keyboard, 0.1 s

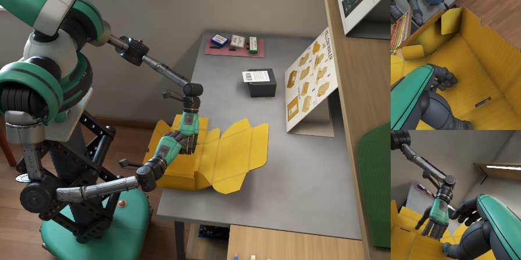R -86 1057 1007, 28 72 64, 29 -70 65, 47, tips 15 16 124, 21 78 125, 4 78 125, -12 78 122, -28 80 109. L -53 1183 1143, -4 100 0, 14 0 99, 76, tips 15 -2 125, 21 -92 125, 4 -93 125, -12 -92 122, -27 -92 108. Base. Camera 2000, -1 70 72, 100 1 0

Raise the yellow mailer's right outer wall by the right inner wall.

R> a1 r10 s8 k3 q1 j1 z2 thumb -1 0 0 L> x15
